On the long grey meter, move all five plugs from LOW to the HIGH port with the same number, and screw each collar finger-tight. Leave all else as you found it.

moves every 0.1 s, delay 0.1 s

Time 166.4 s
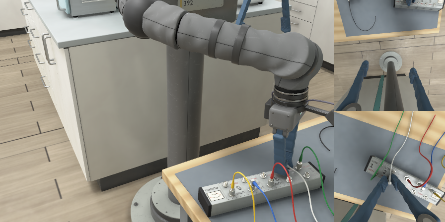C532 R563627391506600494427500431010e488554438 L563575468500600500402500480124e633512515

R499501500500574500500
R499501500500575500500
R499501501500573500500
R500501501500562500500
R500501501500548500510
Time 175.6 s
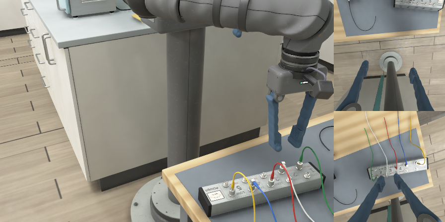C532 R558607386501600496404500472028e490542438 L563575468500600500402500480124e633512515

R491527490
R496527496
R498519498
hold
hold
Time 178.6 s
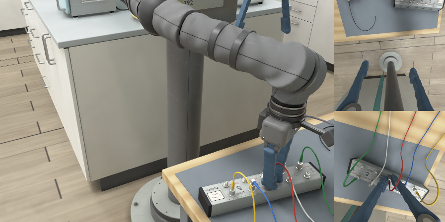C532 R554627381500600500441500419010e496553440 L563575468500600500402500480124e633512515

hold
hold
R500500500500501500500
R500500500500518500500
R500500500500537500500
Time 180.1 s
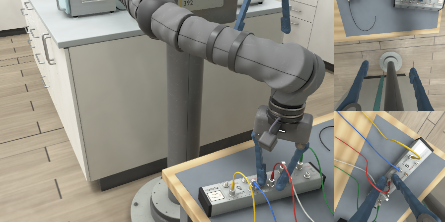C532 R554628381500600500412500548020e495555440 L563575468500600500402500480124e633512515

R500500500
R500500500500502500500
hold
R500500500500497500500
R500500500500481500500
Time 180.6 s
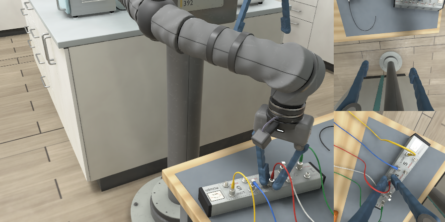C532 R554628381500600500415500552010e495556440 L563575468500600500402500480124e633512515

R500500500500462500500
R500500500500445500500
R500500500500435500500
R500500500500430500500
R500500500500428500500
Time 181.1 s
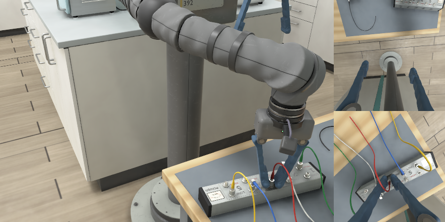C532 R554628381500600500401500487010e495554440 L563575468500600500402500480124e633512515

R500500500500427500500
R500500500500429500500
R500500500500440500500
R500500500500454500510
R500500500500472500500
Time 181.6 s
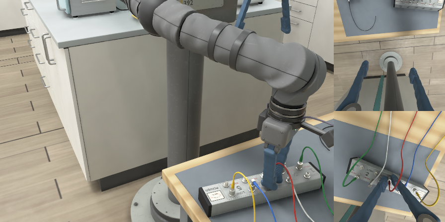C532 R554628381500600500442500418010e496553440 L563575468500600500402500480124e633512515

hold
hold
hold
hold
R500500500500503500500
R500500500500518500500
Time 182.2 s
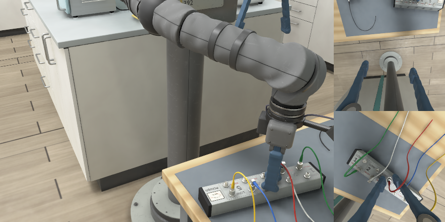C532 R554628381500600500458500409020e496552440 L563575468500600500402500480124e633512515

R500500500500537500500
R500500500500555500500
R499500500500565500500
R499500500500570500500
R500500500500572500500
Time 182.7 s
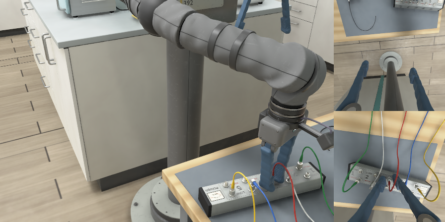C532 R554628381500600500421500439020e496553440 L563575468500600500402500480124e633512515

R500500500500573500500
R500500500500572500500
R500500500500561500500
R500500500500546500480e500506500
R500500500500528500500
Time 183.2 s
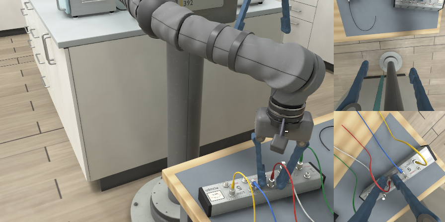C532 R554628381500600500407500536020e495554440 L563575468500600500402500480124e633512515

R500500500
hold
hold
hold
R500500500500497500500
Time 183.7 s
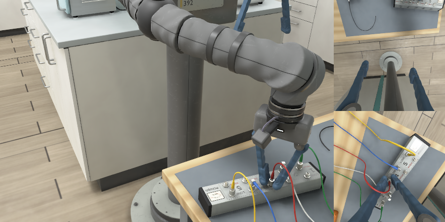C532 R554628381500600500415500552010e495555440 L563575468500600500402500480124e633512515

R500500500500481500500
R500500500500463500500
R500500500500445500500
R500500500500435500500
R500500500500430500500
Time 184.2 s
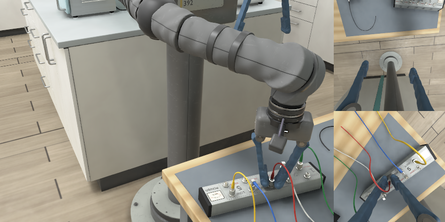C532 R554628381500600500401500515010e495555440 L563575468500600500402500480124e633512515

R500500500499428500500
R500500500499427500500
R500500500500429500500
R499500500500440500500
R499500500500454500500
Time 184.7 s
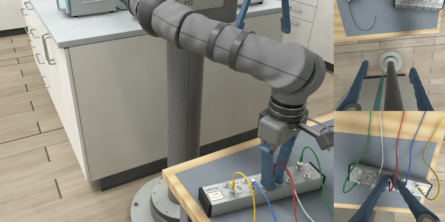C532 R554628381500600500431500428010e495553440 L563575468500600500402500480124e633512515

R499500500500472500500
hold
hold
R499500500500498500500
hold
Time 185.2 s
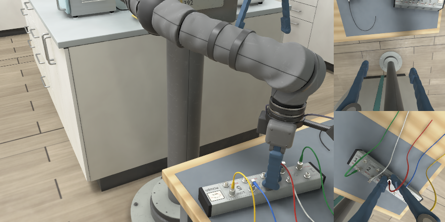C532 R554628381500600500458500409010e495552440 L563575468500600500402500480124e633512515

hold
R500500500
hold
hold
hold
R500500500500500500510
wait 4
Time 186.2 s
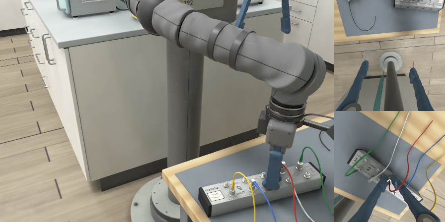C532 R554628381500600500459500409012e495552440 L563575468500600500402500480124e633512515

hold
R500500500500502500500
R500500500500516500500
R499500500500534500500
R499500500500552500500
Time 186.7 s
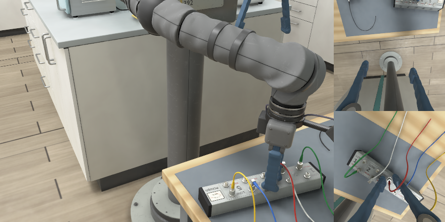C532 R554628381500600500452500412020e495552440 L563575468500600500402500480124e633512515

R499500500500564500500
R500500500500570501500
R500500500500572500500
R500500500500573500500
R500500500500572500500
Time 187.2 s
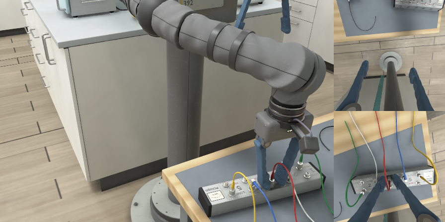C532 R554628381500600500401500489020e495553440 L563575468500600500402500480124e633512515

R500500500500563500500
R500500500500549500480
R500500500500531500500
R500500500500517500500
hold
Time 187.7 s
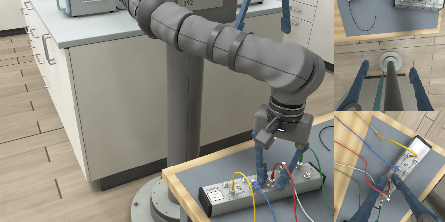C532 R554628381500600500414500550011e495554440 L563575468500600500402500480124e633512515

hold
hold
R500500500500498500500
R500500500500484500500
R500500500500466500500
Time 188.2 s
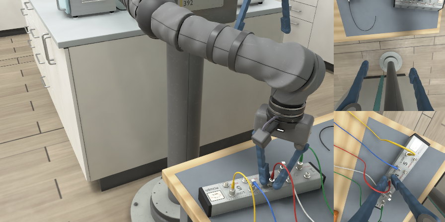C532 R554628381500600500414500552010e495554440 L563575468500600500402500480124e633512515

R500500500500448500500
R500500500500437500500
R500500500500431500500
R500500500500428500500
R500500500500427500500
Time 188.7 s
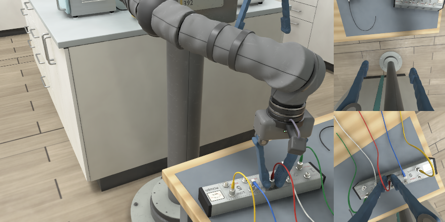C532 R554628381500600500404500472010e495553440 L563575468500600500402500480124e633512515

R500500500500427500500
R500500500500437500500
R500500500500451500510
R500500500500469500500
R500500500500483500500
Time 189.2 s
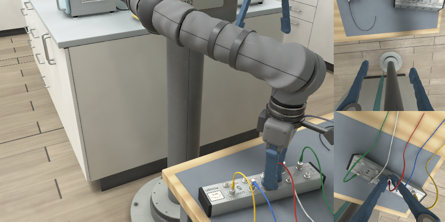C532 R554628381500600500449500414010e496552440 L563575468500600500402500480124e633512515

hold
hold
hold
R500500500500502500500
R500500500500516500500
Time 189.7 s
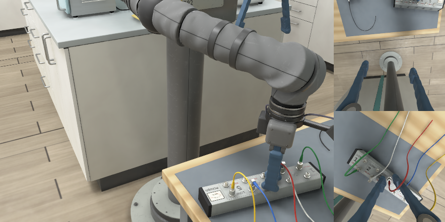C532 R554628381500600500458500409020e496551440 L563575468500600500402500480124e633512515

R500500500500534500500
R500500500500552500500
R500500500500564500500e498506500
R500500500500570500500
R500500500500572500500
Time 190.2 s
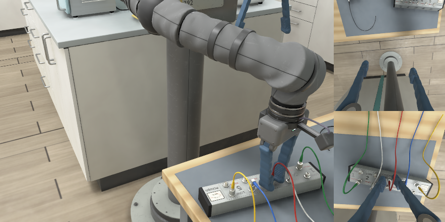C532 R554628381500600500412500452020e495553440 L563575468500600500402500480124e633512515

R500500500500573500500
R499500500500572501500
R500500500500562500500
R500500500500549500480
R500500500500531500500
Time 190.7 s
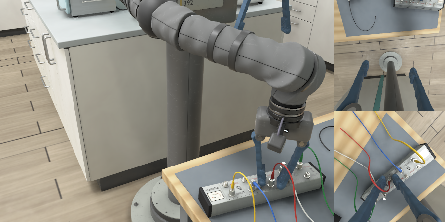C532 R554628381500600500408500539020e495554440 L563575468500600500402500480124e633512515

R500500500500517500500
hold
hold
hold
R500500500500499500500
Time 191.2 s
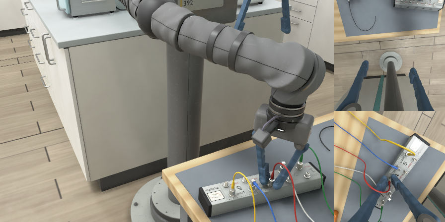C532 R554628381500600500415500552010e495554440 L563575468500600500402500480124e633512515

R500500500500485500500
R500500500500466500500
R500500500500448500500
R500500500500436500500
R500500500500430500500
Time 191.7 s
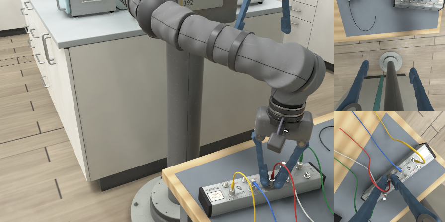C532 R554628381500600500401500510010e495554440 L563575468500600500402500480124e633512515

R500500500500428500500
R500500500500427500500
R500500500500428500500
R500500500499437500500
R500500500500451500510
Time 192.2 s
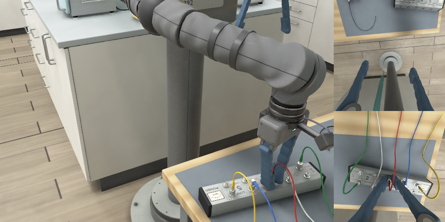C532 R554628381500600500429500430010e496552440 L563575468500600500402500480124e633512515

R500500500500468500500
hold
hold
R500500500500499500500
R500500500500515500500
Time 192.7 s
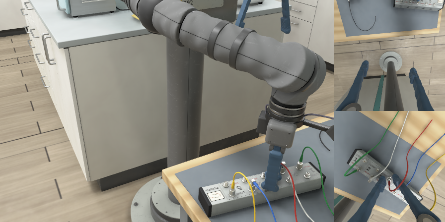C532 R554628381500600500458500409020e496552440 L563575468500600500402500480124e633512515

R500500500500534500500
R500500500500553500500
R500500500500564500500
R500500500500570500500
R500500500500572500500e498506500
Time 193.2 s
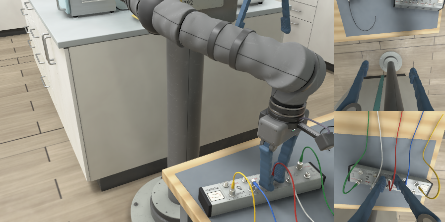C532 R554628381500600500412500452020e495552440 L563575468500600500402500480124e633512515

R500500500500573500500e498507500
R500500500500572500500
R499500500500562501500
R500500500500549501480
R500500500500531500500
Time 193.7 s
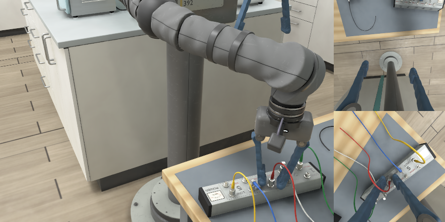C532 R554627381500600500408500539020e495554440 L563575468500600500402500480124e633512515

R500500500500517500500
hold
hold
hold
R500500500500499500500
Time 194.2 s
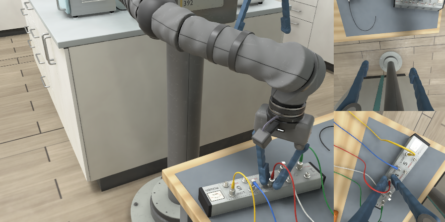C532 R554628381500600500415500552010e495554440 L563575468500600500402500480124e633512515

R500500500500485500500
R500500500500466500500
R500500500500448500500
R500500500500436500500
R500500500500430500500
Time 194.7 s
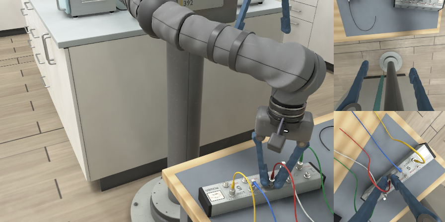C532 R554628381500600500401500510010e495554440 L563575468500600500402500480124e633512515

R500500500500428500500
R500500500500427500500
R500500500500428500500
R500500500500437500500
R500500500500451500500
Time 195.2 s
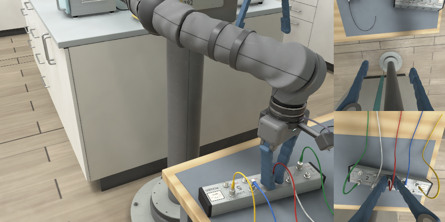C532 R554628381500600500429500430010e496552440 L563575468500600500402500480124e633512515

R500500500500469500500
R499500500500483500500
hold
hold
hold
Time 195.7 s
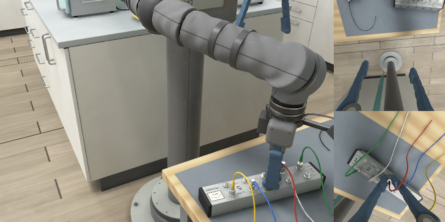C532 R554627381500600500458500409010e495552440 L563575468500600500402500480124e633512515

hold
R500500500500501500510
hold
hold
R499500500500500500500
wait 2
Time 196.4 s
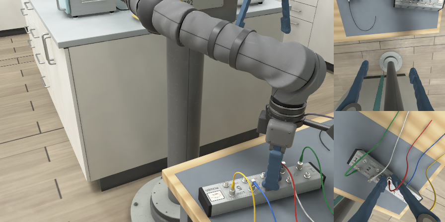C532 R554628381500600500458500409021e495552440 L563575468500600500402500480124e633512515

R500500500500507500500
R501500500500524500500
R500500500500543500500
R501500500500559500500
R500500500500567500500
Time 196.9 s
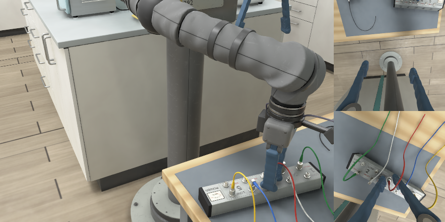C532 R554627381500600500442500419020e495552440 L563575468500600500402500480124e633512515

R500500500500571500500
R500500500500573500500
R500500500500573500500
R500500500500569500500e499507500
R500500500500556500500
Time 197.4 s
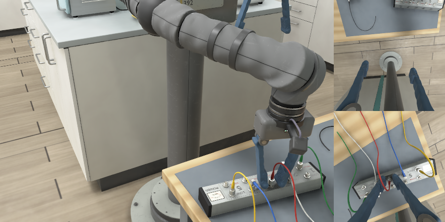C532 R554627381500600500400500499020e495553440 L563575468500600500402500480124e633512515

R500500500500541500480
hold
R500500500500511500500
hold
hold
